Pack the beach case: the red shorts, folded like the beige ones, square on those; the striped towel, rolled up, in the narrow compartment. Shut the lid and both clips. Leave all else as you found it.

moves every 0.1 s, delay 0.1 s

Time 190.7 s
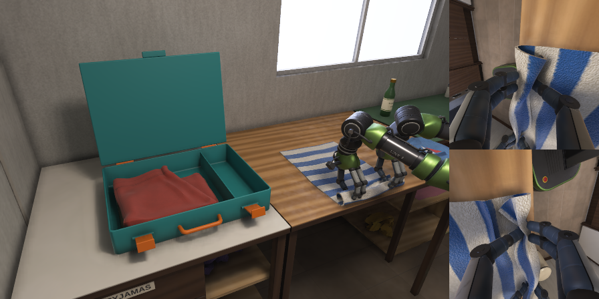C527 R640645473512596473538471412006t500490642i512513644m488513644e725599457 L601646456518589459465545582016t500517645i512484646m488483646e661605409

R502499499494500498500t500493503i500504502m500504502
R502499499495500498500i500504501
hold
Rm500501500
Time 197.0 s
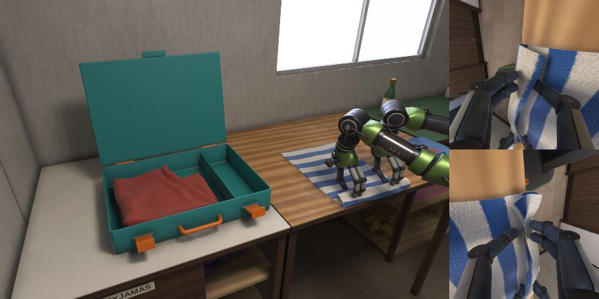C527 R640644473519588456535452419018t500482646i512517646m488517646e719593462 L601644457519588456465548581018t500519646i512483647m488483647e660604410

R500499502515500507500i500501500 L500498502515500507500i500499500
R500498501515500507500 L500498501516500507500
R501498501515500506500 L501498501515500507500
R501498501513500505500 L501498501513500505500
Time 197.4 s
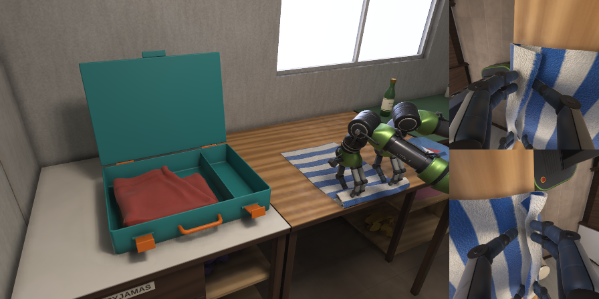C527 R639644475511596474538471412019t500482646i512518646m488517646e724598457 L600644458512596473462529588019t500519645i512482647m488483647e665609404

R501499501510500504500 L501499500510500504500
L501499500
hold
R501499500501500501500
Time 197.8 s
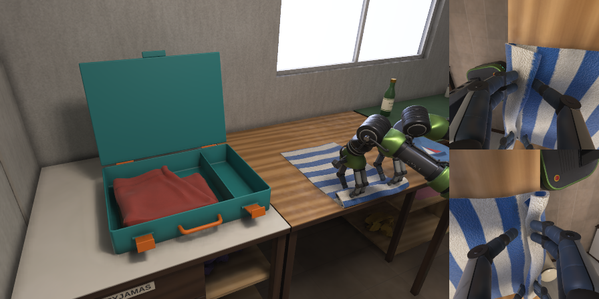C527 R639643475506599487539485409019t500482646i512518646m488517646e727601454 L600644458507599486461515591019t500519645i512482647m488483647e668612399

hold
hold
R502499499499500500500 Lt500502500i500499500m500498500
R502499499498500499500t500501500 L501498501t500504500i500496500m500496500
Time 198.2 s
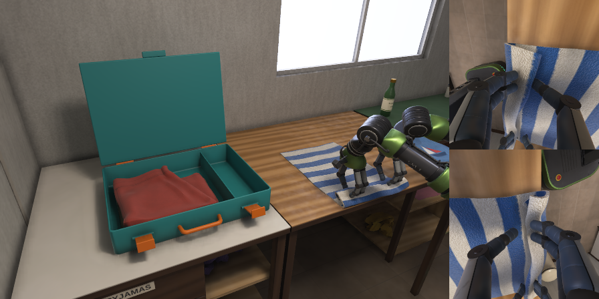C527 R639643475505599487539486409019t500482646i512518646m488517646e727602454 L600644459506599487461515591019t500519645i512482647m488483647e669612399

R502498499497500499500i500499500 L500498501499500500500
R502497499497500499500i500499500 L500498502t500504500i500496500m500496500
R502497498497500499500m500499500 L501497501t500503500i500497500m500497500
R502497498497500499500m500501500 L501497501499500499500t500504500i500496500m500496500
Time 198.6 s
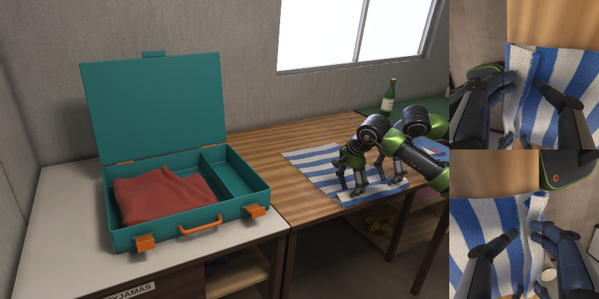C527 R639643475506599485539483410018t500482645i512517646m488517646e727601454 L600643459507599486461516591027t500523645i512478647m488479647e668612400

R502497497496500498500t500504499i500498500m500498500 L501497500498500499500m500496500
R502497497496500498500t500505498i500496499m500496499 L501497500t500504500i500496500m500496500
R503498497t500503499i500498499m500497499 L502497499501500501500i500497500m500496500
R503499496498500499500t500497500i500501500m500501500 L502496499503500502500t500504500i500496500m500496500
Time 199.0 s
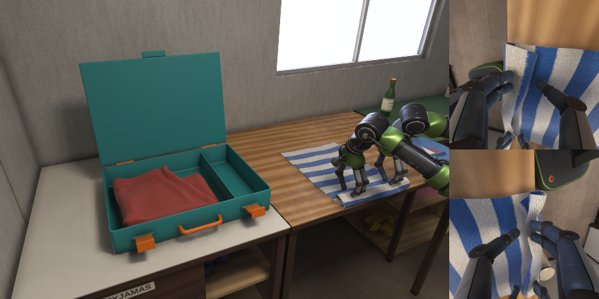C527 R639642474509598480539479410013t500485645i512516646m488516646e726600455 L600643459508598484462518591035t500527645i512474647m488474647e667611401

R504498496t500494501i500504501m500504501 L502496497505500502500t500503500
R503498495499500500500t500493501i500505501m500505501 L503496496505500502500t500504500i500496500m500497500
R503499495498500500500t500496501 L503497495506500502500t500503500i500496500m500497500
R503499495499500500500t500496500i500504500m500504500 L503497495506500503500t500504500i500496500m500496500
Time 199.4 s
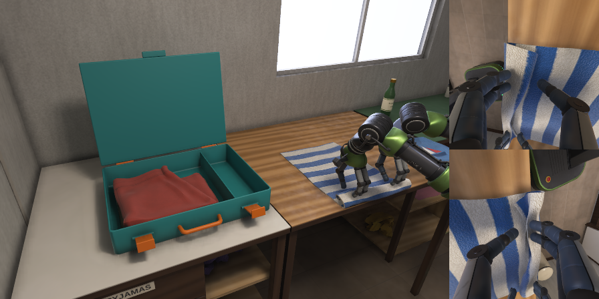C527 R640642472509597478539476411021t500480645i512518647m488518647e726600455 L600642458505599490461512591044t500532645i512470647m488470647e669613398

R504499495503500502500t500497500i500503500 L503499495507500503500i500497500m500496500
R504499494509500504500t500496500i500504500m500504500 L503500495508500504500t500504500i500497500m500496500
R505501493513500506500 L504501494509500504500i500497500m500497500
R504502492515500506500t500496500i500504500m500504500 L504501494510500504500t500504500i500496500m500496500
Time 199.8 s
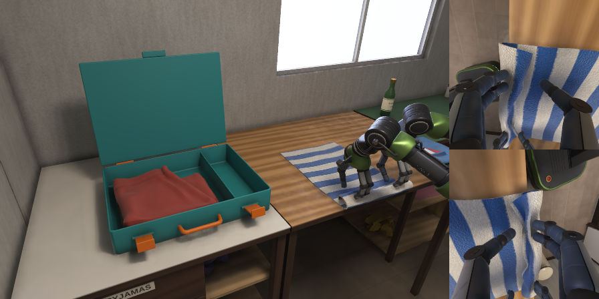C527 R641642471508598481539480410028t500477645i512522647m488522647e728602453 L601642457502600497461504592051t500535645i512467647m488466647e672615395

R504503493516500507500m500504500 L504502494510500504500
R504503494516500507500t500497500i500504500m500504500 L503503495510500504500i500497500m500497500
R503503495516500507500 L503503496510499505500
R503504497516500507500 L503504497510499505500t500501500
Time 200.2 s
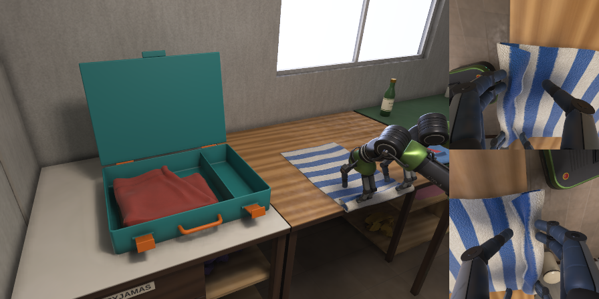C527 R642643469500600500540500408036t500473645i512526647m488526647e734606448 L601642455497600509461490592058t500538645i512463647m488463647e678618389

R502504497517500507500 L502504497511500505500
R502504498517500507500t500499500 L502504497511500505500
R502505498517500507500 L502504498511500505500
R502505498517500507500 L502505498511500504500
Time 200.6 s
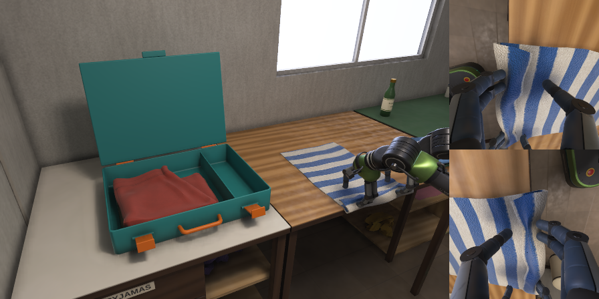C527 R642645468491598520539522411039t500472645i512528647m488528647e739610444 L602644455491597522462476589060t500539645i512462647m488462647e684620384

R502505498514500507500 L502504499509500504500
R502503499511500505500 L502504499507500503500m500501500
R501502499507500503500
R501501500 L501502500502500501500i500501500
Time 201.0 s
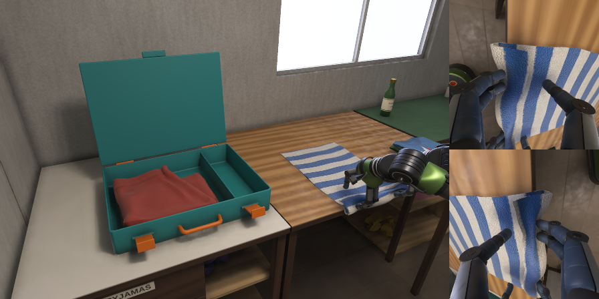C527 R642646468484591537536540416039t500471645i512528647m488527647e743612441 L602645454486594533463465586060t500539645i512462647m488462647e689621380

hold
hold
Rm500501500
Li500501500m500501500
R501499500503500501500 L501499499503500501500t500496500i500503500m500503500
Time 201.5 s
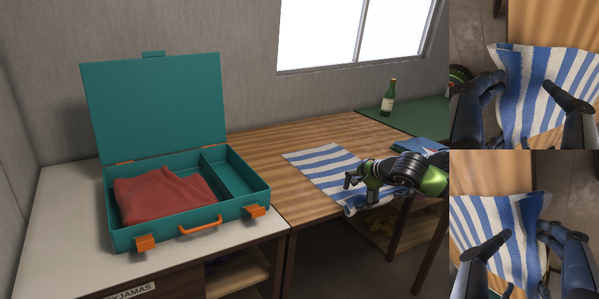C527 R642646468483590540536543417040t500471645i512528647m488528647e744612441 L602646454486593534463463585061t500539645i512461647m488461647e690621380

R502498499506500503500 L502498498506500503500t500497500
R502498497510500505500 L503497496510500504500t500493499i500506499m500506499
R503497496514500506500 L504497495512500506500t500498500i500503500m500503500
R503497496516500507500m500499500 L504497494514500506500t500496500i500504500m500504500
